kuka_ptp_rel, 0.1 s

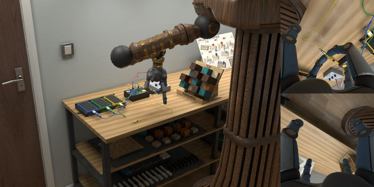R joints 100 82 -89 133 85 -96 -57, 411 -496 283, 0 0 -100, 0 100 0, 195, tips 0 -110 179, 109 0 179, 0 109 179, -109 0 179. L joints 89 77 -118 139 54 -80 -28, 420 361 115, 12 2 -99, -10 99 1, 7, tips 0 13 162, 115 0 177, 0 -13 161, -121 0 175. Torso joints 411. Base. Camera -1331 1165 938, 85 -34 -39, -38 -93 -1

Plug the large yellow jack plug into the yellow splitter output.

L: PTP_REL {A1 -2.08, A2 -1.90, A3 1.09, A4 -0.50, A5 -0.75, A6 -2.31, A7 4.99}
L: GRIP(0.0)
